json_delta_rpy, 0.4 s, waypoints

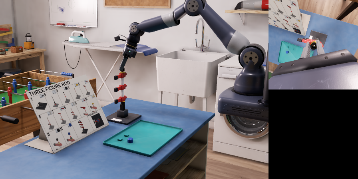R 724 121 1039, 31 21 -93, 56 -83 0, 23. Base. Camera -308 1640 1407, 51 -82 -26, -85 -53 0

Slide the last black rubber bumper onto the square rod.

{"arm": {"position": {"x": 0.0, "y": -0.2, "z": -6.8}, "grip": 0.18}, "base": {"forward": 0.3, "left": 0.0, "turn_left": 0.0}}
